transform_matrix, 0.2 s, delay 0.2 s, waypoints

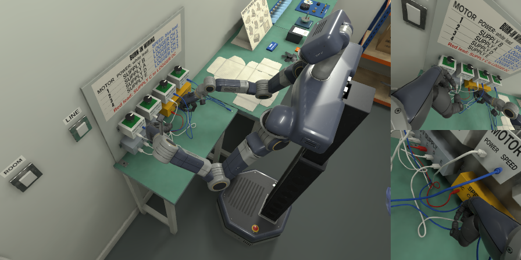R 583 -13 66, -2 6 -100, 90 43 1, 0, tips 18 37 107, 19 53 108, 6 43 74, -10 40 65, -22 39 60. L 498 314 370, 9 -87 -49, -94 -24 26, 11, tips 17 -29 106, 17 -65 108, 7 -44 74, -10 -40 66, -22 -39 60. Base. Camera 72 810 1216, 28 -51 -81, -86 -51 2
right matrix: -0.425 0.905 -0.023 0.583 0.903 0.425 0.063 -0.013 0.066 0.006 -0.998 0.066; gripper: 0.000; thumb: 0.018 0.037 0.107; index: 0.019 0.053 0.108; middle: 0.006 0.043 0.074; ring: -0.010 0.040 0.065; little: -0.022 0.039 0.060
left matrix: 0.341 -0.936 0.086 0.498 -0.433 -0.238 -0.869 0.314 0.834 0.259 -0.487 0.370; gripper: 0.011; thumb: 0.017 -0.029 0.106; index: 0.017 -0.065 0.108; middle: 0.007 -0.044 0.074; ring: -0.010 -0.040 0.066; little: -0.022 -0.039 0.060
base: 0.000 0.000 0.000

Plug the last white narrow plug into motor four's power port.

right matrix: -0.426 0.904 -0.030 0.581 0.902 0.427 0.062 -0.015 0.069 -0.001 -0.998 0.072; gripper: 0.001; thumb: 0.017 0.040 0.106; index: 0.020 0.048 0.107; little: -0.021 0.039 0.060
left matrix: 0.341 -0.936 0.086 0.498 -0.434 -0.238 -0.869 0.314 0.834 0.259 -0.487 0.371; middle: 0.007 -0.044 0.073; ring: -0.010 -0.040 0.065; little: -0.021 -0.039 0.060
